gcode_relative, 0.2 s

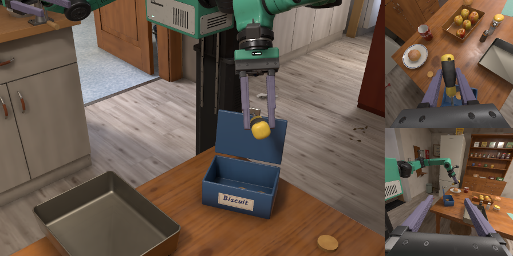R 481 -26 370, -30 95 -10, 95 30 0, 80. L 386 573 260, 38 46 -80, 69 -72 -9, 33. Camera 933 982 663, -58 -63 -53, -74 68 0

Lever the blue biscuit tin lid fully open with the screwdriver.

T2 G91 G1 X7.8 Y3.6 Z0.8 A-0.3 B-0.1 C0.3 S23.6
